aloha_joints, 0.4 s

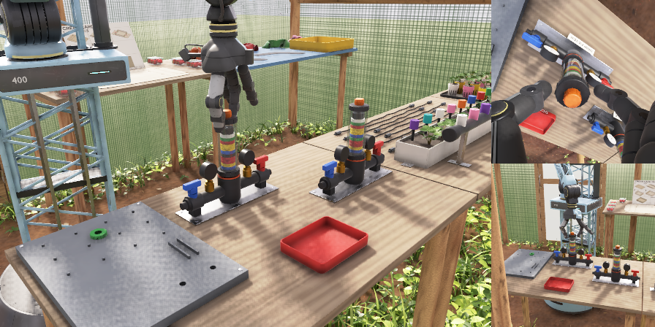R joints -8 37 34 107 -29 45 -78, 586 354 197, -1 -1 -100, -72 70 0, 60, tips 0 -43 176, 30 122 159, 0 40 178, -30 122 159. Torso joints 520. Camera 1447 -19 459, -83 41 -37, 45 89 -2
[-0.143, 0.652, 0.593, 1.870, -0.503, 0.782, -1.362, 0.39, 0.000, -0.043, 0.176, 0.030, 0.122, 0.159, 0.000, 0.040, 0.178, -0.030, 0.122, 0.159, 0.520]

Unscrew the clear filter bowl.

[-0.289, 0.606, 0.397, 1.867, -0.335, 0.745, -0.708, 0.39, 0.000, -0.043, 0.176, 0.030, 0.125, 0.156, 0.000, 0.041, 0.178, -0.030, 0.125, 0.156, 0.520]
